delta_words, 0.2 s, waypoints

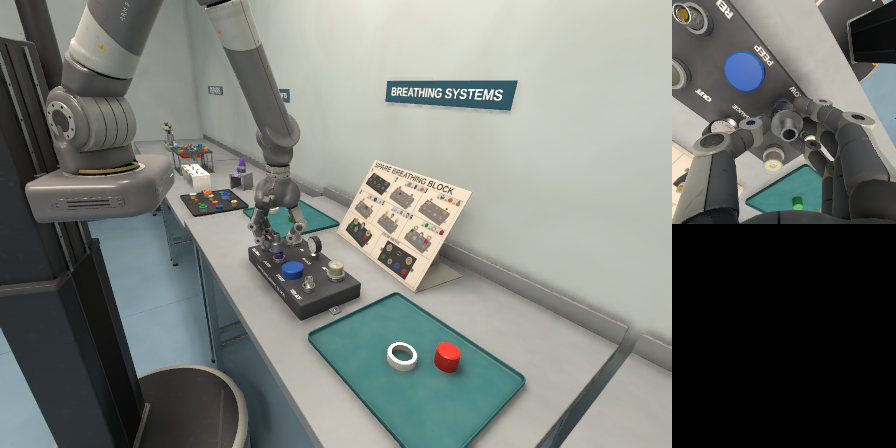R -142 374 764, -3 100 1, -99 -4 16, 39, tips 0 -28 175, 30 20 176, 0 34 179, -30 19 176. Base. Camera 487, 2 39 92, 100 -4 0

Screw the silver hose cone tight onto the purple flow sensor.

R right 1 down 1 tipleft 1 close 15t500510498i500500500m500482495r500501500
